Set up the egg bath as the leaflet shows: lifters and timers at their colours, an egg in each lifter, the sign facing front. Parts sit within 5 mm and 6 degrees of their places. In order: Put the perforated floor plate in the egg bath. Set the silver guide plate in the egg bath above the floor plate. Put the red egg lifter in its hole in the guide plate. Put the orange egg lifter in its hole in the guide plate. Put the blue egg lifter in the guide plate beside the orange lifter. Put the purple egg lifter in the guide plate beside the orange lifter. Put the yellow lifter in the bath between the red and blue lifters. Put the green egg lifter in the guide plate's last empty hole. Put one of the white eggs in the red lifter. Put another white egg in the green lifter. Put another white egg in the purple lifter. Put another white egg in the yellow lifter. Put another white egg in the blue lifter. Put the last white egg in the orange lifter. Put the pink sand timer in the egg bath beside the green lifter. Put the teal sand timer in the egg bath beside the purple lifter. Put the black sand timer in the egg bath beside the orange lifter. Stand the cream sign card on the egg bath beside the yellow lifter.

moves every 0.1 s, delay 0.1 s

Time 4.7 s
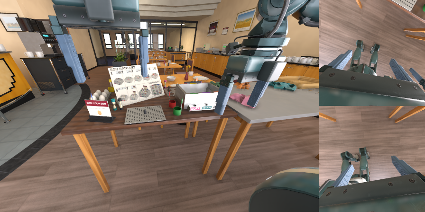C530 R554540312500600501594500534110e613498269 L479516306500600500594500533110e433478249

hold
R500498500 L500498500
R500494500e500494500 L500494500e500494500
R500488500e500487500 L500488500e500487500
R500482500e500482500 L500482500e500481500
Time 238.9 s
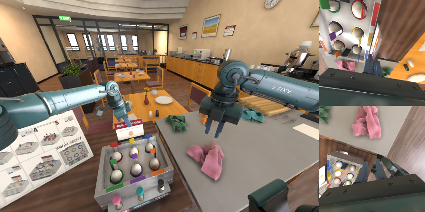C530 R549572322500600500580500440022e617536297 L464593359525596508468500595003e420533286

hold
L500500500
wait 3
L500501500500500500519
hold
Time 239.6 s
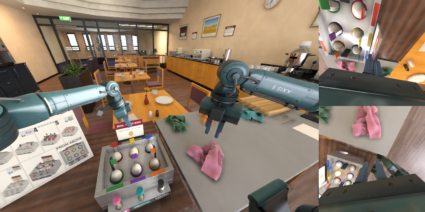C530 R549572322500600500580500440022e617536297 L464593359525597508468500595005e420533286

hold
hold
hold
hold
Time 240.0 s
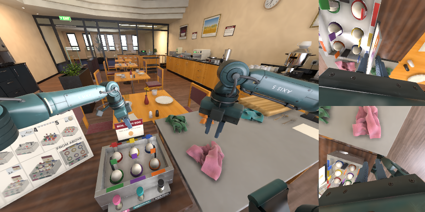C530 R549572322500600500580500440022e617536297 L464594359525597508468500595022e420533286

hold
L500499500
L500495500
L500480500
L499463498
L494451491
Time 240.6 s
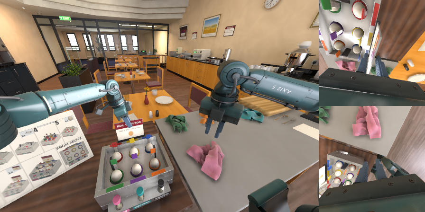C530 R549572322500600500580500440022e617536296 L464590359525597508468500595022e420532286

L487447482500500500538
L477453470
L471465461
L469485460e459485466
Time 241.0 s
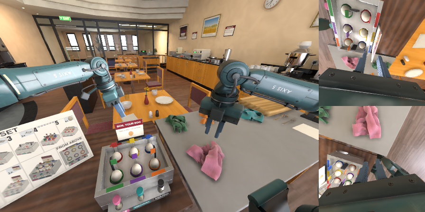C530 R549572322499600500580500440022e617536296 L458569352524597509468499595035e412520279

L473501464
L484506478
L495503493
hold
